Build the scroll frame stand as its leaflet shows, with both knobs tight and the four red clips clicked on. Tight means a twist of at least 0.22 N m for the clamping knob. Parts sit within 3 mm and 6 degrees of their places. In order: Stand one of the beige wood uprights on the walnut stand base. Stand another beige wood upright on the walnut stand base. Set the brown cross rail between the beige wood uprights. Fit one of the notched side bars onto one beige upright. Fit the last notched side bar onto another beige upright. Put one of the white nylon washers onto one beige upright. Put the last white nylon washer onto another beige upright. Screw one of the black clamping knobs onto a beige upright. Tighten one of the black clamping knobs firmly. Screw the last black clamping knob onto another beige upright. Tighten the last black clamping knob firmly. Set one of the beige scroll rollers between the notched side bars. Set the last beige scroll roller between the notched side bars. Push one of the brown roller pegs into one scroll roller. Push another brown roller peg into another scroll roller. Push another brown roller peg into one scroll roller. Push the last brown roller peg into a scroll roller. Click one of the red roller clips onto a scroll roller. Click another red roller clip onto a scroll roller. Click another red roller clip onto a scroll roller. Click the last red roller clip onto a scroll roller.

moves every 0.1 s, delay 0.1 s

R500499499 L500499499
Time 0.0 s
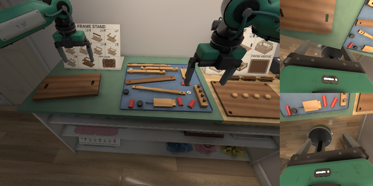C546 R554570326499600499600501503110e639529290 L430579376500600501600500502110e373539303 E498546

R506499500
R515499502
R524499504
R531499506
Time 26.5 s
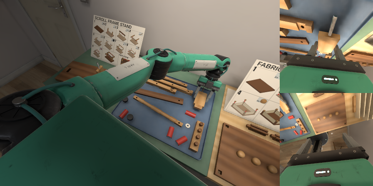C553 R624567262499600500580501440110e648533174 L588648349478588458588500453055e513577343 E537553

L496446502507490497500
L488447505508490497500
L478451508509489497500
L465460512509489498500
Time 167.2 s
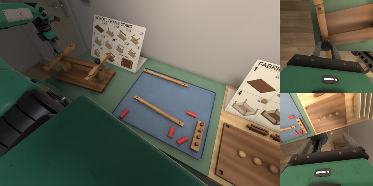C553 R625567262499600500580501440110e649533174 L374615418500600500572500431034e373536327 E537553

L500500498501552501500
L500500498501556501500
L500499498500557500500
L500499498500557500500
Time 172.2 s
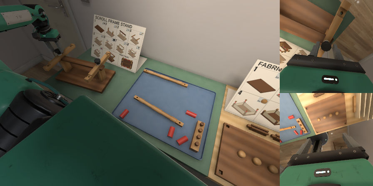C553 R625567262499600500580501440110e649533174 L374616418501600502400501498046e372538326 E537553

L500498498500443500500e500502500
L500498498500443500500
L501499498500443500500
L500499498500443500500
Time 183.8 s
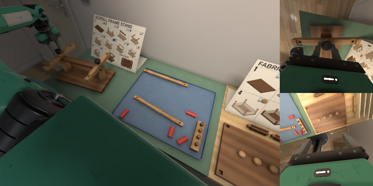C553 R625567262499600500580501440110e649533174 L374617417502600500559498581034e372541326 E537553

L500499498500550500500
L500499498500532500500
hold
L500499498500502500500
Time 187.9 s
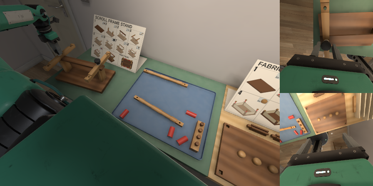C553 R625567262499600500580501440110e649533174 L374617418500600500588500453034e373537327 E537553

hold
hold
hold
L500499498500514500500
L500499498500530500500
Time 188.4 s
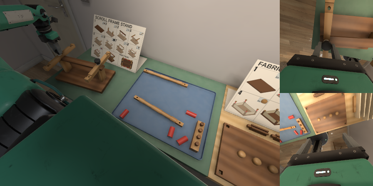C553 R625567262499600500580501440110e649533174 L374617417500600500590500457034e373537327 E537553

L500499498500542500500
L500499498500550500500
L501499499500554500500
L501499499500555500500
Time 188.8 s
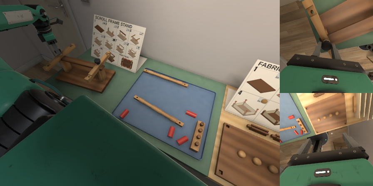C553 R625567262499600500580501440110e649533174 L374617417500600500551500414034e373537327 E537553

L501499498500555500500
L501499498501554500500
L501499498500554500500
L501499498500555500500
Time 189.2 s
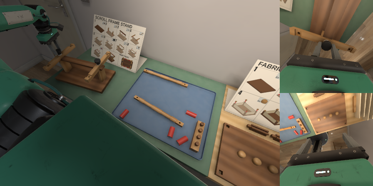C553 R625567262499600500580501440110e649533174 L374617418499600502472501404034e373537326 E537553

L501499498500555500500
L501499498500555500500
L501499498500555499500
L501499499500554499500
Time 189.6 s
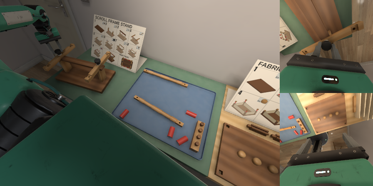C553 R625567262499600500580501440110e649533174 L374617418500600502410501456034e372537326 E537553

L501499499500554499500
L501499499500555499500
L501499498500555499500
L501499498500555499500
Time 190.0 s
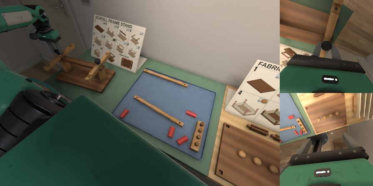C553 R625567262499600500580501440110e649533174 L374617418501600502407500536034e372539326 E537553

L501499498500555499500
L500499498499554499500
L500499498499554499500
L500499497499555500500
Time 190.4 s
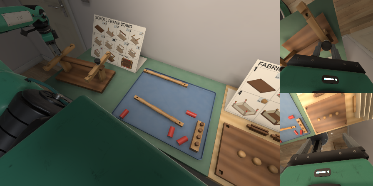C553 R625567262499600500580501440110e649533174 L374617418502600502463499593034e372540326 E537553

L500499497500555500500
L500499497500555500500
L500499498499555500500
L500499498499554500500e500510501
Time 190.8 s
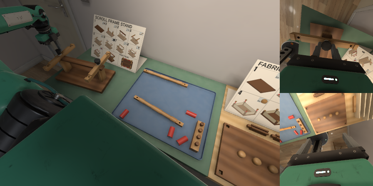C553 R625567262499600500580501440110e649533174 L374617418502600501543498590034e372540326 E537553

L500499498500554500500
L500499498500551500500
L500499498500532500500
hold
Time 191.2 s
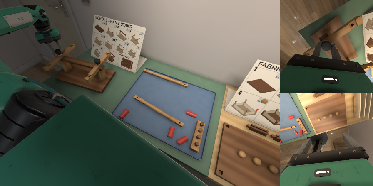C553 R625567262499600500580501440110e649533174 L374617418501600500595499532034e371543326 E537553

L501499498500502500500
hold
L500499498500500500512
hold
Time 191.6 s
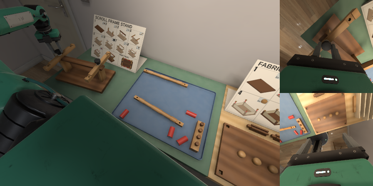C553 R625567262499600500580501440110e649533174 L374617417501600500597499522034e371543326 E537553

hold
hold
L500498499500496500500
L501498499500476500500
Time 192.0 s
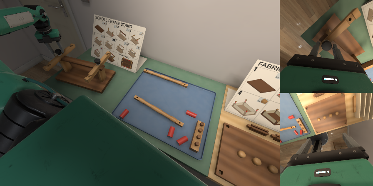C553 R625567262499600500580501440110e649533174 L374617417501600499597499523046e371543326 E537553

L501499498500455500500
L500499498500445500500
L500498499500443500500
L500498499500443500500
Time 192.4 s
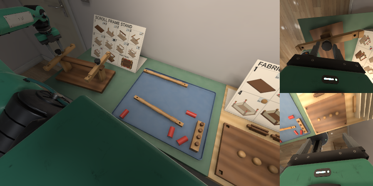C553 R625567262499600500580501440110e649533174 L374617417502600499562499578046e372542326 E537553

L500498499500443500500
L500498498500443500500
L501499498501443500500
L501499499501443500500
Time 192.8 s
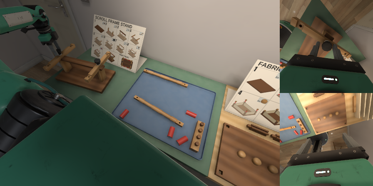C553 R625567262499600500580501440110e649533174 L374617417502600500481500598046e372541326 E537553

L500499499500443499500
L500498499500443499500e500501501
L500498499500443500500
L500498499500443500500
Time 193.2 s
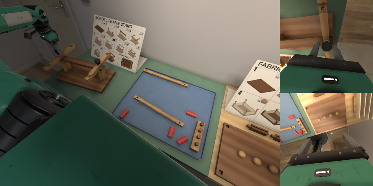C553 R625567262499600500580501440110e649533174 L374617418502600502413501550046e372540326 E537553

L500498498500443500500
L500498498500443500500
L500499498500443500500
L500499498500443500500e500503501
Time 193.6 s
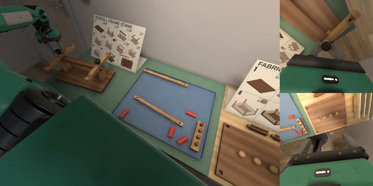C553 R625567262499600500580501440110e649533174 L374617418501600502406502466046e372538326 E537553

L500498499500443500500
L500499499500443500500
L500499498500443500500
L500498498500443500500
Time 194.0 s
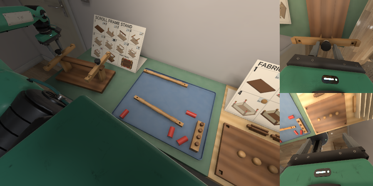C553 R625567262499600500580501440110e649533174 L374617418500600502464501407046e372538326 E537553

L500498498500443500500
L500499498500443499500
L500499498500443499500
L500498498500443500500
